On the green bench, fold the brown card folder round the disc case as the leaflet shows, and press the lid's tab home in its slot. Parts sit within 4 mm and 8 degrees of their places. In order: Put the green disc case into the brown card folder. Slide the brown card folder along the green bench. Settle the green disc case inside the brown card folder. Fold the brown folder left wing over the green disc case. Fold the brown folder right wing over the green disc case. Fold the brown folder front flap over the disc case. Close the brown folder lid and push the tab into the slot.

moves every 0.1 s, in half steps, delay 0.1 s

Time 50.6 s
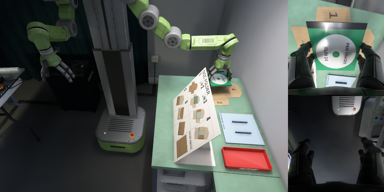C545 R376651442500600500599500489126t518426647i518574647m482574647r482426647e377616514 L607696480499600500600501506120t518569648i518432648m482432648r482568648e531624490

L490558489
L498536498
L498518502
L498504502
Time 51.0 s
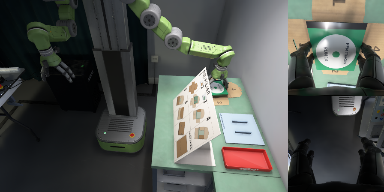C545 R377651442500600500599500489126t518426647i518574647m482574647r482426647e377616514 L605707477499600500600501506120t518569648i518432648m482432648r482568648e532623489

hold
hold
hold
L498504500
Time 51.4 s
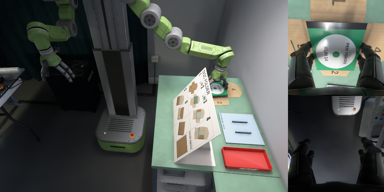C545 R376651442500600500599500489126t518426647i518574647m482574647r482426647e377616514 L605708477500600500600500506120t518569648i518432648m482432648r482568648e532624489

L498510500
L498510502
L498508502
hold
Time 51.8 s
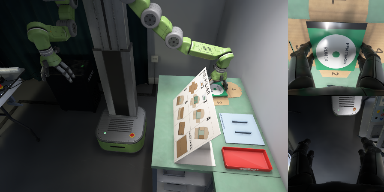C545 R377651442500600500599500489126t518426647i518574647m482574647r482426647e377616514 L605710477500600500600500506120t518569648i518432648m482432648r482568648e533623489

hold
hold
L496500501500498500500
hold
